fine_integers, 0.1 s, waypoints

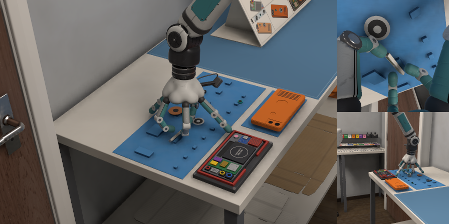R 617 238 11, -7 18 -98, -25 95 19, 42, tips 0 -29 133, 113 -37 129, 17 23 132, -17 23 132, -113 -37 129. Base. Camera -211 1068 874, 60 -57 -57, -72 -69 -6
61702,23783,1115,3995,-30582,-2852,4212,0,-2916,13294,11292,-3681,12898,1703,2349,13223,-1709,2343,13249,-11273,-3671,12916,0,0,0

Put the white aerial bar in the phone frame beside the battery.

61613,24484,897,4031,-30512,-2808,4161,0,-2813,13253,11319,-3699,12869,1710,2309,13202,-1720,2307,13217,-11318,-3663,12877,-27,-30,-1
